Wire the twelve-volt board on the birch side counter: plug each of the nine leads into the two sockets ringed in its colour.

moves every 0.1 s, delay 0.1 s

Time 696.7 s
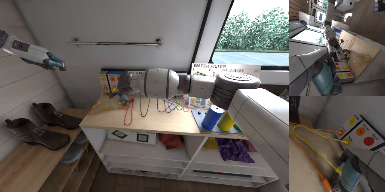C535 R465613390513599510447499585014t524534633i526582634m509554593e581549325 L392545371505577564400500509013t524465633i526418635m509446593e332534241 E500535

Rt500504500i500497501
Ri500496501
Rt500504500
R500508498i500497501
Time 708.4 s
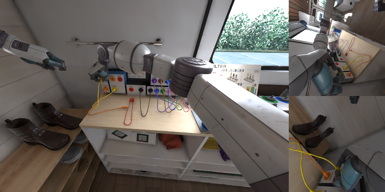C535 R424580411502592538400501504000t525544633i527572635m509556578e539536328 L392545371505577564400500509013t524465633i526418635m509446593e332533241 E500535

R500500495t503525487i505475482
Rt503521490i505477485m500500499
Rt503517492i504480487m500501497
R501500500t502513495i503484490
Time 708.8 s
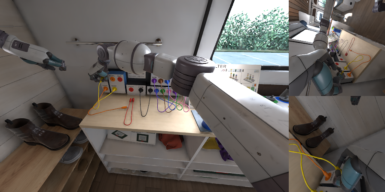C535 R424580410502592539400501504000t524545632i527572635m509556578e541535328 L392545371505577564400500509013t524465633i526418635m509446593e332533241 E500535

R501500501t502510496i503486491m500500499
R501500502m500499502
R500500503
R501500505
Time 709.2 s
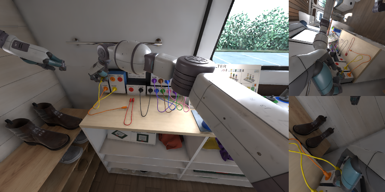C535 R424580410502592538400501504000t524544633i527572635m509557576e541535328 L392545371505577564400500509013t524465633i526418635m509446593e332533241 E500535

hold
hold
R501500502t502514494i503484490m500500501
Rt503517492i504482488
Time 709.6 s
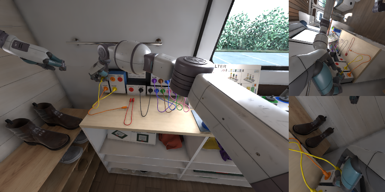C535 R424580411502592538400501504000t524544633i527572635m509556578e540535328 L392545371505577564400500509013t524465633i526418635m509446593e332533241 E500535

Rt503520491i504479486
Rt503522489i504477484
Rt504525487i506475482
Rt504526486i506474481
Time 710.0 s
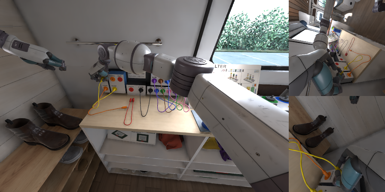C535 R424580411502592538400501504000t524544633i527572635m509556578e540535328 L392545371505577564400500509013t524465633i526418635m509446593e332533241 E500535

hold
hold
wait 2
R501500503
R501500504
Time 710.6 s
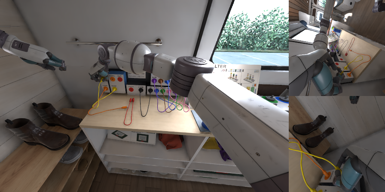C535 R424580411502592538400501504000t524545633i527572635m509556578e540535328 L392545371505577564400500509013t524465633i526418635m509446593e332533241 E500535

hold
R502500504
hold
hold
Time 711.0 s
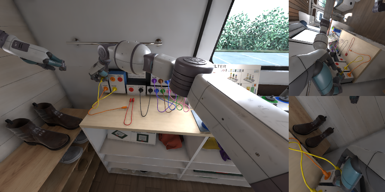C535 R424580412502592538400501504000t524545633i527572635m509556578e540535328 L392545371505577564400500509013t524465633i526418635m509446593e332533241 E500535

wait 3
R502500506
R502500507
R502500507
hold
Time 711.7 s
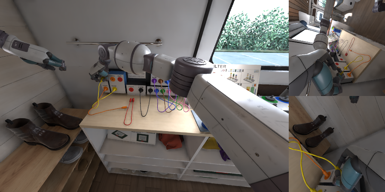C535 R424581412502592538400501504000t525545632i527572635m509556578e539536328 L392545371505577564400500509013t524465633i526418635m509446593e332533241 E500535

hold
hold
R502499506
R502499508
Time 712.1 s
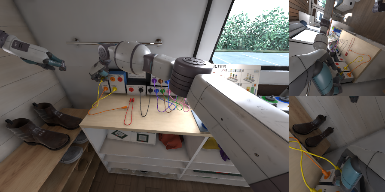C535 R424581413502592538400501504000t525545632i527572635m509556578e539536328 L392545371505577564400500509013t524465633i526418635m509446593e332533241 E500535

R503498509
R503498510t503525487i506474480
Rt503527484i505475484
hold
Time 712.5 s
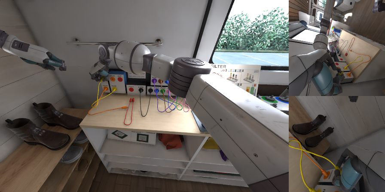C535 R424580414502592538400501504000t526545633i527572635m509556578e538536328 L392545371505577564400500509013t524465633i526418635m509446593e332533241 E500535

R503499503
R503499502
hold
hold
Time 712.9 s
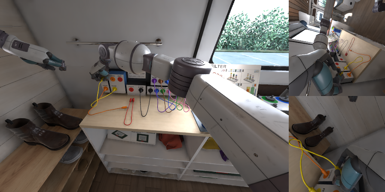C535 R424580414502592538400501504000t526545633i527573635m509556578e538536327 L392545371505577564400500509013t524465633i526418635m509446593e332533241 E500535

hold
R502500502t501514493i502486493
Rt500500499i500499500
Rt500499500i501500500
R503500502i501500500
Rt500499500i500500499
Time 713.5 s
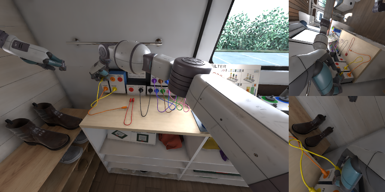C535 R424580414502592538400501504002t525544633i527575636m509556578e538536327 L392545371505577564400500509013t524465633i526418635m509446593e332533241 E500535

Rt500499500
Rt500495500i499504499m500500501
Rt500491500i499508499m500499506
R501500501t499492500i498508499m500500507
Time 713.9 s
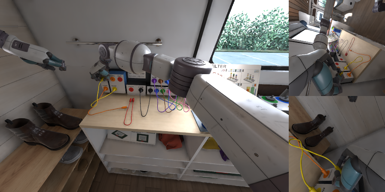C535 R425580414502592538400501504006t525541633i527578635m509556579e539536327 L392545371505577564400500509013t524465633i526418635m509446593e332533241 E500535

Ri499504500m500500507
Ri500500501m500499509
Rm500498508
R500496499m499499507
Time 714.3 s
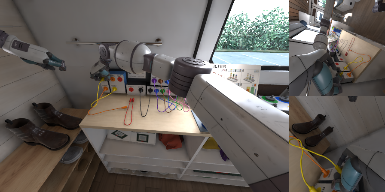C535 R425580414502592538400501504014t524534633i526583635m509554591e539536327 L392545371505577564400500509013t524465633i526418635m509446593e332533241 E500535

R500489497m500500502
R500481495e502487500
R500476494m500500499e503483499
R500477494
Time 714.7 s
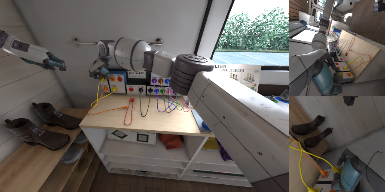C535 R425575412502592539400501504014t524534633i526583635m509554594e539533327 L392545371505577564400500509013t524465633i526418635m509446593e332533241 E500535

R500484495
R500492497
hold
hold
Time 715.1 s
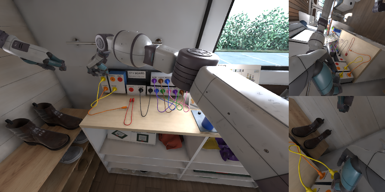C535 R425569411502592538400501504014t524534633i526583635m508554593e540529327 L392545371505577564400500509013t524465633i526418635m509446593e332533241 E500535

hold
R499500493500503500500
R500501486501506500500
R502503478501511500500
R507507474501515500500
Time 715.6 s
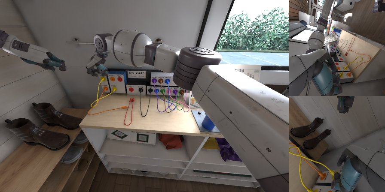C535 R425569407504592539400501510014t524534633i526583635m508554593e545526327 L392545371505577564400500509013t524465633i526418635m509446593e332533241 E500535

R512511474502517500500e525478498
R516515476502518500500
R519517479501519500500
R521518482501520500500
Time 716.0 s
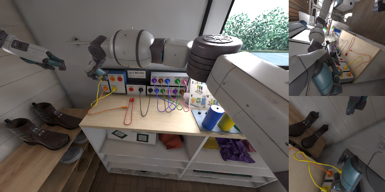C535 R430574397514591539406500533014t524534633i526583635m508554593e554518326 L392545371505577564400500509013t524465633i526418635m509446593e332533241 E500535

R523520484501520499500
R524520485501520499500
R524520486501519499500
R524520486501519498500e502495499
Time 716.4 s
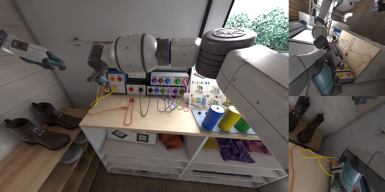C535 R439581391523590536417500555014t524534633i526583635m508554593e557517326 L392545371505577564400500509013t524465633i526418635m509446593e332533241 E500535

R524521487500520498500
R524519486501520498500
R524522486501520498500
R524521487501519498500e497504501
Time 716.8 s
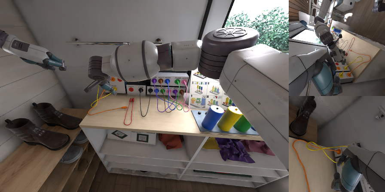C535 R450590384535589528437500578014t524534633i526583635m508554593e559518326 L392545371505577564400500509013t524465633i526418635m509446593e332533241 E500535

R524521487500519498500e495504501
R524520487500519498500e496504501
R523518487500518498500e494504501
R521518488500517498500e496506501
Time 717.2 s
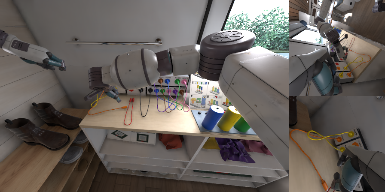C535 R459598379542589520457500590014t524534633i526583635m508554593e558519326 L392545371505577564400500509013t524465633i526418635m509446593e332533241 E500535

R516513491500513498500e496507501 Le501500498
R511511493500510498500e496505501
R508508495500507498500e497505501
R506504497500505499500e499501500
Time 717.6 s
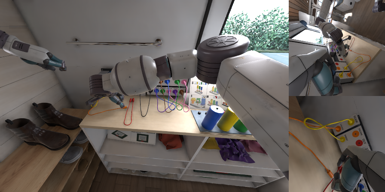C535 R467604375546588512476500597014t524534633i526583635m508554593e557521327 L392545371505577564400500509013t524465633i526418635m509446593e332533241 E500535

hold
hold
hold
hold
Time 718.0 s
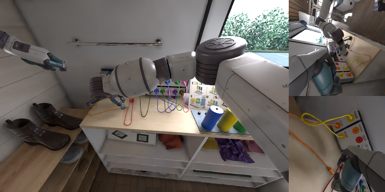C535 R468606374547588510480500598014t524534633i526583635m508554593e557523327 L392546371505577564400500509013t524465633i526418635m509446593e332533241 E500535

hold
R500500500500501500500
hold
hold
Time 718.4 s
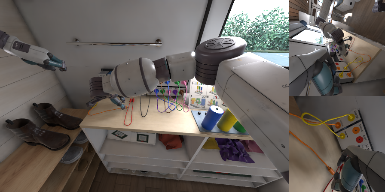C535 R468606374547588509481500598014t524534633i526583635m508554593e557523327 L392546371505577564400500509013t524465633i526418635m509446593e332533241 E500535

R500502500499500503500
R500504500499500506500
R501508500498500511500
R501510500497500514500
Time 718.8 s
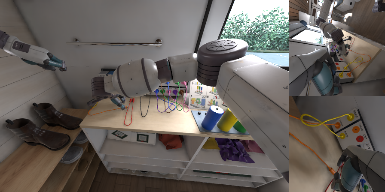C535 R468608374540591508481500598014t524534633i526583635m508554593e561525327 L392546371505577564400500509013t524465633i526418635m509446593e332533241 E500535

R502512500497500515500
R501512500497500514500
R501511500498500511500e521514499
R500511500498500508500e515510499
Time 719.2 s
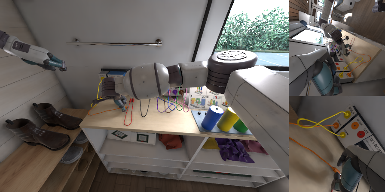C535 R467612374523597504481500598014t524534633i526583635m508554593e572532327 L392545371505577564400500509013t524465633i526418635m509446593e332533241 E500535

R500511499499499506500
R500508500499500504500
R501508499499500502500
Rt500501500i500500501
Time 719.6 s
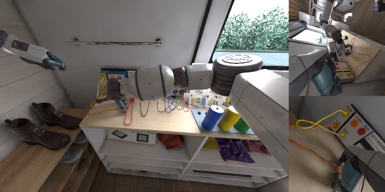C535 R467613374517599504481500598014t524534633i526582634m508554593e575534327 L392545371505577564400500509013t524465633i526418635m509446593e332533241 E500535

Rt500504500i500497501
R500507499i500497502
hold
Rt500502501i500497502
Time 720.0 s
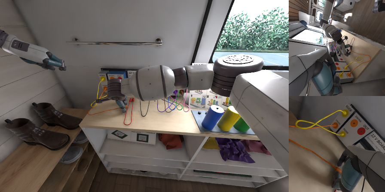C535 R467613374516599504480499598009t524538633i526580634m508554593e575534326 L392545371505577564400500509013t524465633i526418635m509446593e332533241 E500535

Ri500497502
Rt500502500
Rt500502500i500497501
Rt500503500i500497501
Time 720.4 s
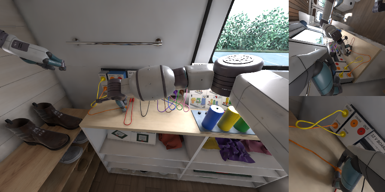C535 R467613374516599504480500598006t524540633i526578634m508554593e575534326 L392545371505577564400500509013t524465633i526418635m509446593e332533241 E500535

hold
Rt500503501i500497502
R500507499i500497502
Rt500503501
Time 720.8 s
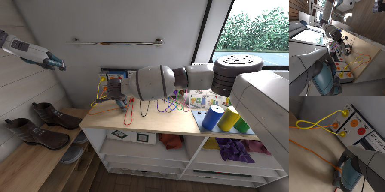C535 R467613374516599503480500598002t524542633i527575634m508554593e575534326 L392545371505577564400500509013t524465633i526418635m509446593e332533241 E500535

Rt500499500i500501501
Rt500501499i500499500m500500497
Rt501503498i501497499m500499496
hold
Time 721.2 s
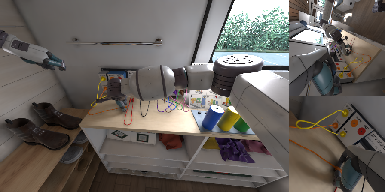C535 R467613374516599503480500598002t524542633i527574634m508554591e575534326 L392545371505577564400500509013t524465633i526418635m509446593e332533241 E500535

Rt501504499m500500496
Ri500497500m500500496
Rm500500496
Rm500500496
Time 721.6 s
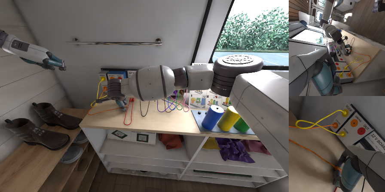C535 R467614374516599504480500598000t524544632i527574633m508553586e575534326 L392545371505577564400500509013t524465633i526418635m509446593e332533241 E500535

R500506499499500498500t501503499m500500496
R500506499501500492500
R499506499502500485500m500500497
R499505499503500481500e461487504
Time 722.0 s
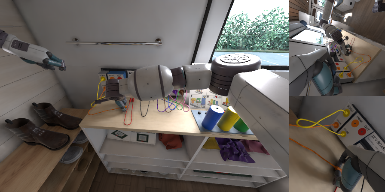C535 R467614374521598505480499598000t524544632i527574633m509554582e573533327 L392545371505577564400500509013t524465633i526418635m509446593e332533241 E500535

R499505499503500481500m500501498e462485502
R500505499503500481500
R500505500503500480500m500502499
R500505500503500480500
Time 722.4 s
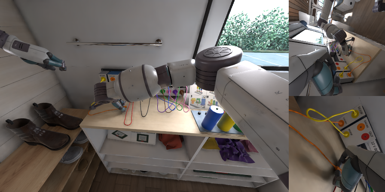C535 R468614374548587509481500598000t524544632i527574633m508555580e555528328 L392546371505577564400500509013t524465633i526418635m509446593e332533241 E500535

R501505500504500480500
R501505500504500480500e465502498
R501504500503500482500e471512499
R501504500502500488500e482513500
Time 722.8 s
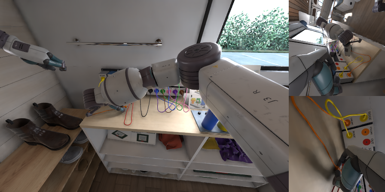C535 R468613374566574513481500598001t524543632i527574633m508556579e544527328 L392545371505577564400500509013t524465633i526418635m509446593e332533241 E500535

hold
hold
hold
hold
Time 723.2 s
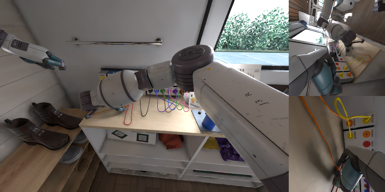C535 R468612374571569514481500598001t524543632i527574633m508556579e540529327 L392544371505577564400500509013t524465633i526418635m509446593e332533241 E500535

hold
R502498500t501508496i501493498m500500501e504507501
R502491500499499499500t502514493i502487495e509511502
R502480500499496500500t502516492i503485493
R501472499499491502500t502514494i502488495m500500499
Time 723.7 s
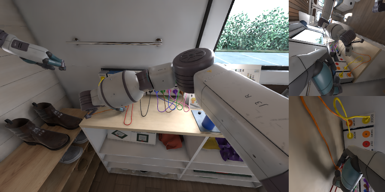C535 R469610374571569514480501598000t524543632i527573634m508556580e544531327 L392545371505577564400500509013t524465633i526418635m509446593e332533241 E500535

R501466498499486503500t501510496i501492496m500500497
R501464498498483505500t502508497i501493497m500500498e534474498
R501466500498481505500t502510496i502491496e537475496 Le500500499
R499469504497481505500t502512495i502489495e537481496
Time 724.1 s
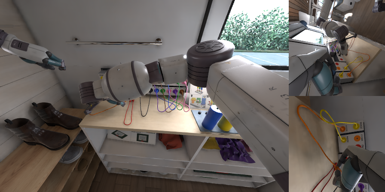C535 R468595373563573527460500592000t524544633i527573635m508556578e557520327 L392544371505577564400500509013t524465633i526418635m509446593e332533241 E500535

R495474508497481505500t502514493i502488493e533485495 Le500496498
R491482511496481505500t502515492i502486492m500500501e530493497 L499502500500500500500
R488482516496480505500t503517491i503484491e525495497
R487489517495480505500e522503498
